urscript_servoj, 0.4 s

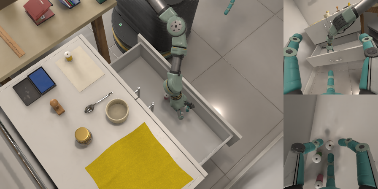R joints 77 -6 119 55 -54 -55 55, 664 -353 74, 40 5 -91, -27 -95 -17, 44, tips 0 -30 147, 26 15 146, -26 15 146. L joints 26 32 -7 122 -97 78 -139, 431 87 439, 16 -98 -7, -98 -17 13, 142, tips 0 82 147, 71 -41 147, -71 -41 147. Torso joints 20. Camera 906 -859 1590, -28 25 -93, 65 76 0
servoj([1.3411, -0.1088, 2.0810, 0.9624, -0.9426, -0.9684, 0.9633]) # right
rq_move(177) # right
set_thumb([0.000, -0.030, 0.147]) # right
set_index([0.026, 0.015, 0.146]) # right
set_middle([-0.026, 0.015, 0.146]) # right
servoj([0.4508, 0.5666, -0.1202, 2.1323, -1.6970, 1.3537, -2.4314]) # left
rq_move(0) # left
set_thumb([0.000, 0.082, 0.147]) # left
set_index([0.071, -0.041, 0.147]) # left
set_middle([-0.071, -0.041, 0.147]) # left
set_torso([0.020])

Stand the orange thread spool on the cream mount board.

servoj([1.2454, -0.0746, 2.0619, 0.8333, -0.9373, -0.8930, 0.9833]) # right
rq_move(180) # right
set_thumb([0.000, -0.027, 0.147]) # right
set_index([0.025, 0.014, 0.146]) # right
set_middle([-0.024, 0.014, 0.147]) # right
